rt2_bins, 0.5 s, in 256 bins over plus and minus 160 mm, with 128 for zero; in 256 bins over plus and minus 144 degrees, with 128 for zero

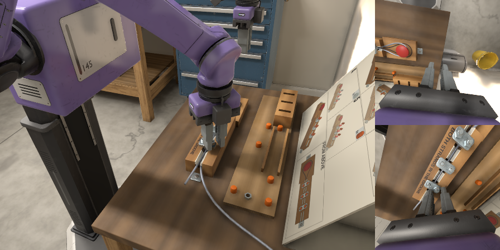R 457 -67 60, -1 0 -100, 71 70 0, 20. L 424 280 142, 0 0 -100, 1 100 0, 20. Base. Camera 623 -520 472, -36 71 -60, 91 42 -5

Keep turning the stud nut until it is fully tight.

0 128 136 128 128 128 181 201 128 128 128 128 128 128 200 128 128 128
